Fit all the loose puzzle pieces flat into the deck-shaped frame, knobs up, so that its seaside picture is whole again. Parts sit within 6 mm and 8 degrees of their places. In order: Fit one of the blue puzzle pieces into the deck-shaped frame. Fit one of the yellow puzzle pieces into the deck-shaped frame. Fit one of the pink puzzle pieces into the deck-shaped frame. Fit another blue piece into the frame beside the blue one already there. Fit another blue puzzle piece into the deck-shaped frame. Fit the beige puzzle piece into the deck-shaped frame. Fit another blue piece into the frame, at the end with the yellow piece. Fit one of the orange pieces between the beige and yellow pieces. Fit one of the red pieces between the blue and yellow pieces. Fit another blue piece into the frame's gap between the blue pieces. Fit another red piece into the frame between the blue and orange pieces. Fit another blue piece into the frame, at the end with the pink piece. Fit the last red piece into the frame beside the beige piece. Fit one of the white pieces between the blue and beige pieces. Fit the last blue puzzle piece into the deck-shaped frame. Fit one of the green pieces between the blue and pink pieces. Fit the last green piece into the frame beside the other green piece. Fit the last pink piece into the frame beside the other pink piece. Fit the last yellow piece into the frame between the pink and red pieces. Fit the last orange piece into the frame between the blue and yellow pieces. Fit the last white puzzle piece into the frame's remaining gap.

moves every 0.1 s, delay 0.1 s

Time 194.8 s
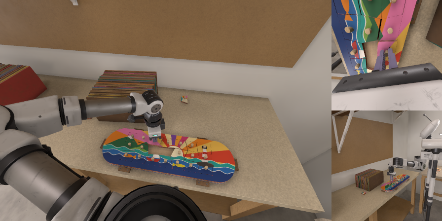C546 R485640338500600500483500599010e415553288 E490547

R500504501
R500504501
R500504501
R500503501
R500500500
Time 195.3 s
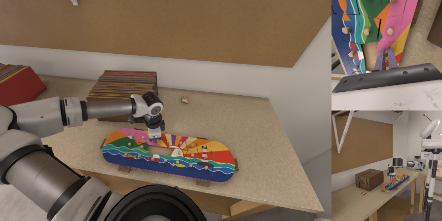C546 R485642338500600500483500599010e415553288 E490547

hold
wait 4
R500500501500500500514
hold
hold
hold
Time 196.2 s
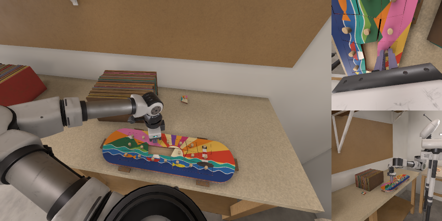C546 R485642338500600500483500599010e415553288 E490547

hold
hold
R500497499500500500508
R498491500
R491481501
